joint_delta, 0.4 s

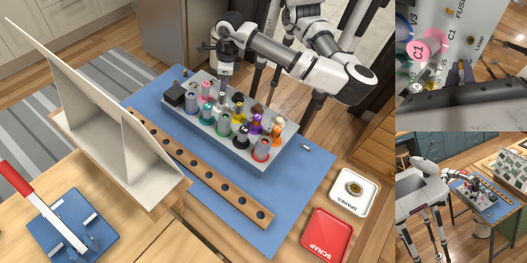R joints -54 90 76 135 80 100 155, 566 -72 947, 0 0 -100, -84 -55 0, 13. Torso joints 613. Base. Camera 1123 299 1572, -45 -39 -80, -66 75 0

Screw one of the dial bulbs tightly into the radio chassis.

R499500500502500500499515 B500500500
